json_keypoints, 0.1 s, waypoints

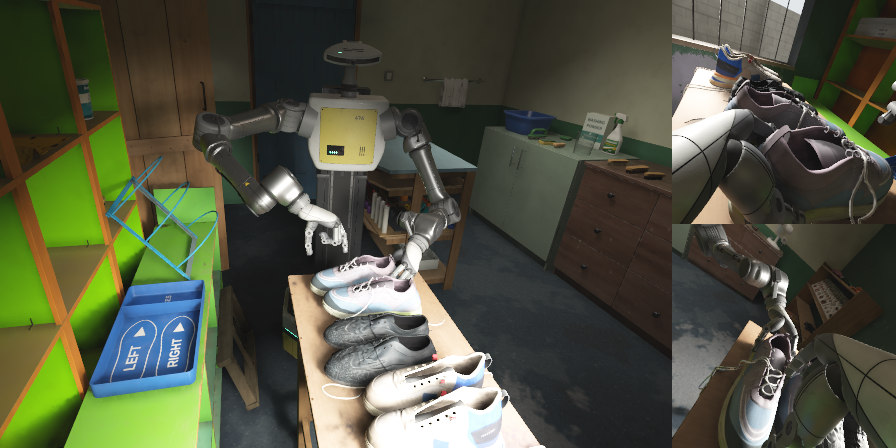R 651 -84 334, 7 11 -99, 6 99 11, 58, tips 10 0 134, 16 101 136, 7 47 80, -11 43 71. L 648 81 237, 7 -78 -63, -100 -7 -3, 66, tips 11 -5 134, 27 -87 136, 8 -88 135, -11 -91 131. Base. Camera 1611 -123 869, -90 6 -43, 4 100 5
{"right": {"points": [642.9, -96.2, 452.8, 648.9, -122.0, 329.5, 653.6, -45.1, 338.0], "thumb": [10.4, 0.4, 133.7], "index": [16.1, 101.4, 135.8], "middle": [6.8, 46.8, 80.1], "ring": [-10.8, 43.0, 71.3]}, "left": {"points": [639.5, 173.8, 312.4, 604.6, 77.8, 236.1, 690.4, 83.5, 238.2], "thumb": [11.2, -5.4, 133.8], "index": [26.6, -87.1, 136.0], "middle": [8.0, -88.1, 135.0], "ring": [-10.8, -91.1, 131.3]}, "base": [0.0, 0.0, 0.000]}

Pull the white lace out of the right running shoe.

{"right": {"points": [641.6, -97.0, 428.8, 648.6, -121.9, 305.3, 652.4, -44.4, 314.6], "thumb": [10.2, 0.4, 133.6], "middle": [6.8, 47.0, 79.6], "ring": [-10.9, 43.0, 71.5]}, "left": {"points": [639.3, 174.6, 302.8, 611.2, 78.3, 227.8, 682.7, 83.4, 228.7], "thumb": [15.3, -57.9, 121.7], "index": [22.9, -57.0, 129.0], "middle": [6.3, -69.5, 131.3], "ring": [-11.0, -84.5, 131.1]}, "base": [0.0, 0.1, 0.001]}
